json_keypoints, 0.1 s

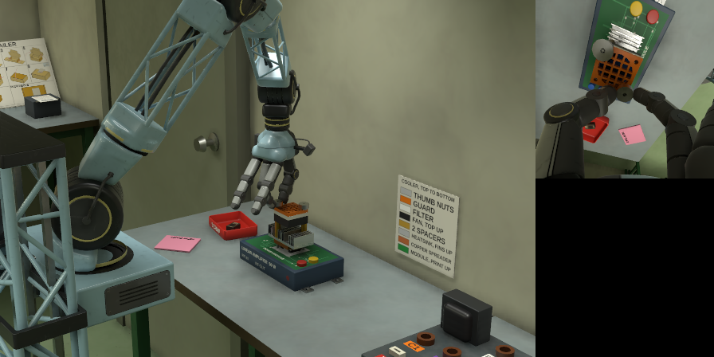R 621 127 184, 0 0 -100, -97 -26 0, 21, tips 0 -23 176, 30 125 157, 0 21 178, -30 125 157. Camera -611 -1433 896, 58 75 -32, 79 -61 0
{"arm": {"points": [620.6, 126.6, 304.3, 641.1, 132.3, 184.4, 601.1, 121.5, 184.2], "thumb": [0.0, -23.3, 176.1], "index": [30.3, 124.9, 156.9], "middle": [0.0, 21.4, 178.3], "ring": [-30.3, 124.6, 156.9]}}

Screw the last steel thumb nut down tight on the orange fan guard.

{"arm": {"points": [619.9, 127.4, 305.1, 633.5, 128.0, 185.2, 607.2, 127.1, 185.1], "thumb": [0.0, -17.3, 174.1], "index": [30.3, 122.9, 158.9], "middle": [0.0, 13.4, 175.3], "ring": [-30.3, 121.6, 158.9]}}
